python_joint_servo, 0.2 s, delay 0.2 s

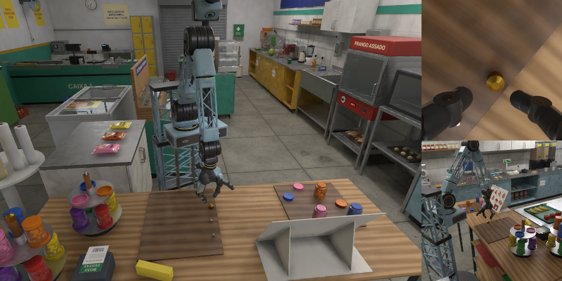R joints 7 31 -1 136 0 13 -109, 494 -63 87, -1 -1 -100, -18 98 -1, 43, tips 0 -34 176, 30 125 157, 0 32 178, -30 125 157. Torso joints 649. Base. Camera 1375 -521 899, -79 42 -45, 47 88 0
arm.servo_j([0.128, 0.545, -0.014, 2.373, 0.000, 0.228, -1.895])
arm.gripper.move(0.043)
arm.move_thumb(0.000, -0.034, 0.176)
arm.move_index(0.030, 0.125, 0.157)
arm.move_middle(0.000, 0.032, 0.178)
arm.move_ring(-0.030, 0.125, 0.157)
torso.move(0.649)
base.move(0.000, 0.000, 0.000)

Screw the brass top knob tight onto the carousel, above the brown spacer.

arm.servo_j([0.125, 0.550, -0.003, 2.374, 0.005, 0.220, -1.889])
arm.move_thumb(0.000, -0.034, 0.175)
arm.move_middle(0.000, 0.031, 0.178)
arm.move_ring(-0.030, 0.124, 0.157)
